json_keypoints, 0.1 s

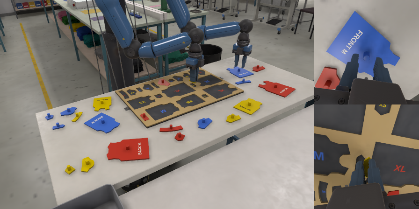R 437 41 60, 0 -1 -100, 7 -100 1, 10. L 523 379 46, 0 0 -100, -99 -13 0, 31. Base. Camera 1100 -909 630, -60 60 -53, 73 68 -4
{"right": {"points": [437.6, 42.7, 180.3, 436.2, 56.4, 60.1, 438.5, 26.0, 60.5]}, "left": {"points": [523.6, 378.7, 166.2, 498.4, 375.3, 46.2, 548.5, 382.0, 46.2]}, "base": [0.0, 0.0, 0.000]}

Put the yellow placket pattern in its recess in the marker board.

{"right": {"points": [430.9, 58.6, 173.0, 430.5, 68.2, 52.9, 430.7, 48.2, 53.0]}, "left": {"points": [523.3, 377.6, 166.5, 498.2, 374.4, 46.5, 548.3, 381.1, 46.5]}, "base": [-0.2, 0.0, 0.000]}
